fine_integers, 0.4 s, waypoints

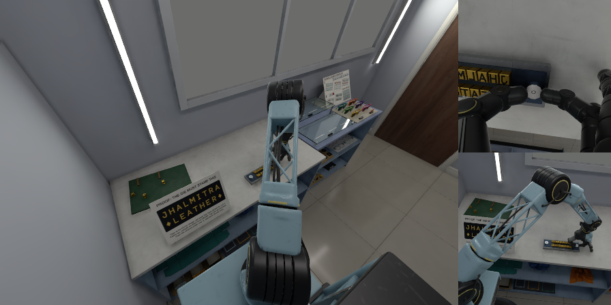R 569 -547 836, 0 7 -100, 9 -99 -7, 17, tips 0 -22 159, 30 102 173, 0 18 161, -30 103 173. Base. Camera 11 160 1731, 62 -37 -69, -52 -86 0
56899,-54672,83582,-30693,-1462,17,1674,0,-2199,15890,3034,10231,17303,0,1804,16069,-3034,10300,17271,0,0,0

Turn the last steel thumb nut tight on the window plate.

56819,-54632,83561,-30174,6219,-179,224,0,-359,14746,3034,9454,17661,0,-1059,14217,-3034,9819,17512,1,-3,1
